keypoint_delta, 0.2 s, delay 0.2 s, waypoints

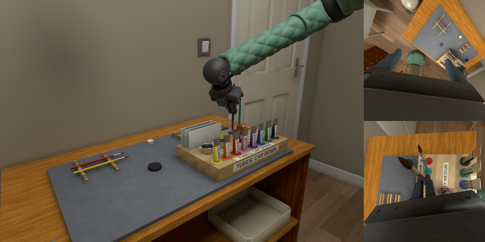R 191 248 880, 39 79 48, 77 0 -63, 7. L -306 -221 534, 0 100 0, 45 0 89, 110. Camera 403, -1 31 95, 100 3 0

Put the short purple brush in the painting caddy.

R501501501502502495495502501 L501499499500500500500501500
